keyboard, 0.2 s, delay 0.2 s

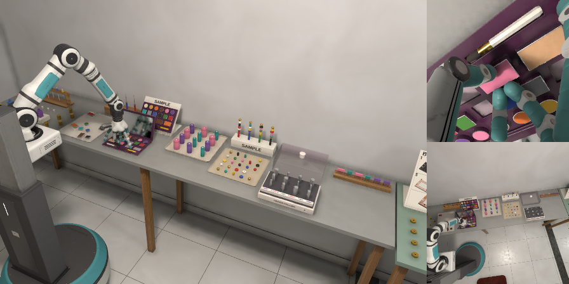R -523 1188 1792, 0 100 -1, 39 1 92, 17, tips 0 -17 145, 90 -29 145, 8 15 146, -7 15 146, -90 -29 145. Base. Camera 1219, 2 55 84, 100 -4 0

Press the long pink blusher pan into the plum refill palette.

> a6 r11 e1 z20 thumb 0 -2 0 index 3 -1 -3 middle 1 1 0 ring -1 1 0 little -4 -1 -3
